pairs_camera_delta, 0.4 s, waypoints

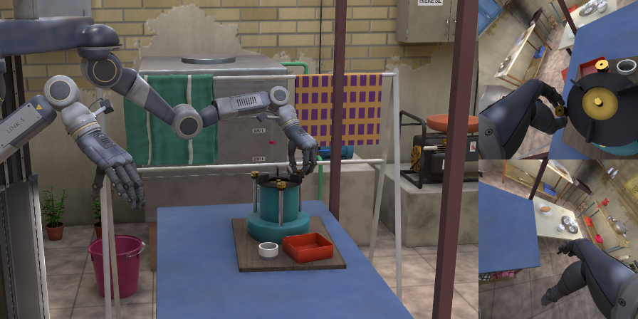R -251 77 1289, 0 97 26, 88 12 -46, 96, tips 15 -12 123, 21 106 124, 4 106 125, -13 107 122, -28 104 102. L 190 34 1937, 1 97 25, -70 -18 69, 22, tips 15 -24 124, 24 -60 126, 6 -62 125, -10 -40 66, -21 -39 59. Base. Camera 735, -1 -97 -26

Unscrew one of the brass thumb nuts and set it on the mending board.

R: position x=+0 y=+0 z=+0 rotation rx=+0.0 ry=+0.0 rz=-0.1 | L: position x=+0 y=+0 z=+0 rotation rx=+0.0 ry=-2.0 rz=-0.4 grip=-17 thumb thumb_x=+0 thumb_y=-6 thumb_z=-1 index index_x=+0 index_y=+2 index_z=-1 middle middle_x=+0 middle_y=+5 middle_z=-1 ring ring_x=+0 ring_y=+0 ring_z=-3 little little_x=+0 little_y=+0 little_z=-3 | base forward=+0 left=+0 turn_left=+0.0
